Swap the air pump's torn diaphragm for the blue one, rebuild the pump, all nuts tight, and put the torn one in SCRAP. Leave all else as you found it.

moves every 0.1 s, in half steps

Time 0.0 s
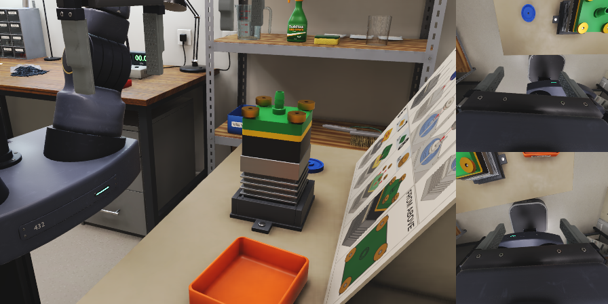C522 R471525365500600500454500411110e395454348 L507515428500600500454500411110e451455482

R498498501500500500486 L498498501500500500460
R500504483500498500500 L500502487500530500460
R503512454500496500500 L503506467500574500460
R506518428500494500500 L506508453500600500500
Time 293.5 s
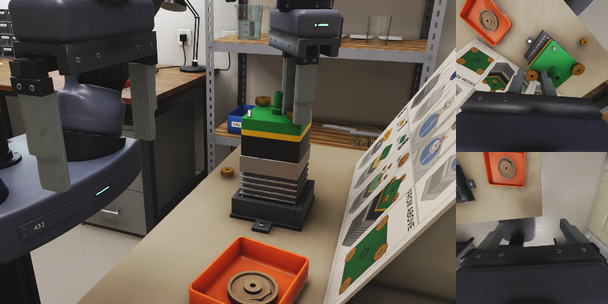C522 R475534330500600500463500407110e399457342 L522538371500600500481500598031e483470439

L498498501500388500500
L499498503500390500500
L499498503500390500500
L499498503500390500500
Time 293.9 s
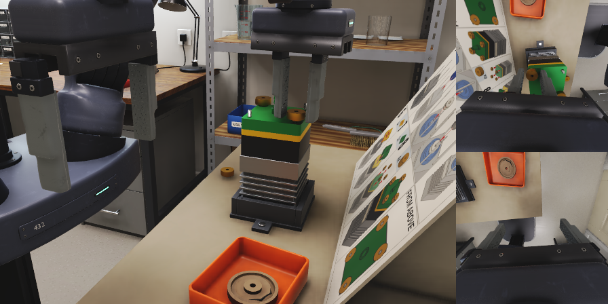C522 R475534330500600500463500407110e399457342 L522538371500600500409500542031e479468436

L498498501500390500500
L498498501500388500500
L498498501500388500500e477496478
L499498503500390500500
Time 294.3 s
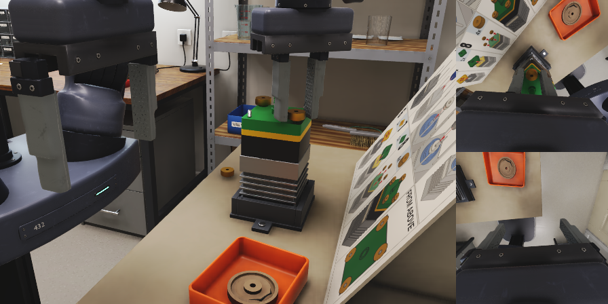C522 R475535330500600500463500407110e399457342 L522538371500600500408500460031e474467433

L498498501500388500500
L499500503500392500500
L499500503500388500500
L498500501500390500500
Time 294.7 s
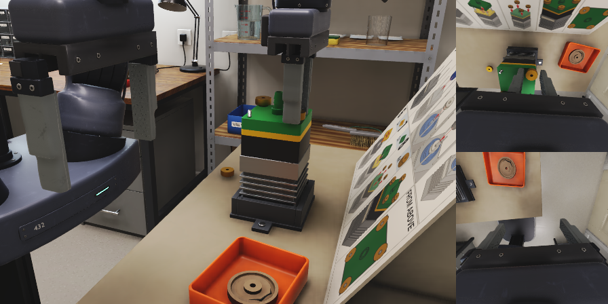C522 R475534330500600500463500407110e399457342 L522538371500600500470500405031e470466429

L498498501500390500500
L499498503498390501500
L499498503498388501500
L499500503500390500500
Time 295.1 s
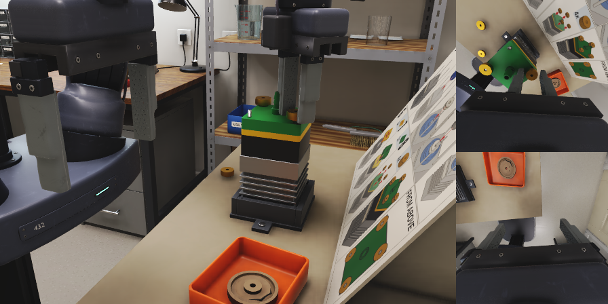C522 R475534330500600500463500407110e399457342 L522538371500600500542500409031e466466425

L498500501500390500500
L498498501500390500500
L499498503500388500500
L499498503500388500500e476508470
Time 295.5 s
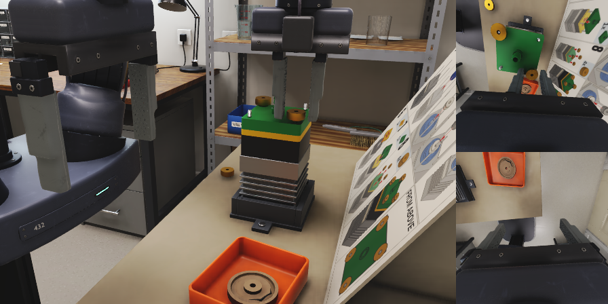C522 R475535330500600500463500407110e399457342 L522538371500600500596500472031e462467420

L499498503500392500500
L498498501500396500469
L499500503500438500500
hold
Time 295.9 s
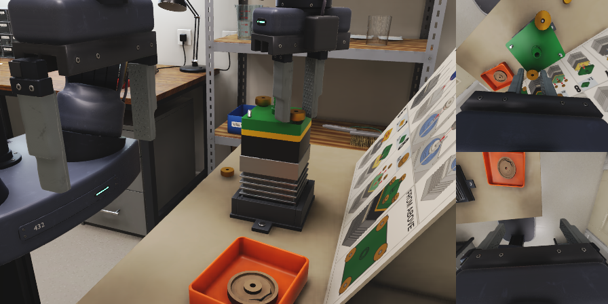C522 R475535330500600500463500407110e399457342 L522538371500600500587500549027e458468415

L499498503500498500500
hold
hold
L496498501500508500500
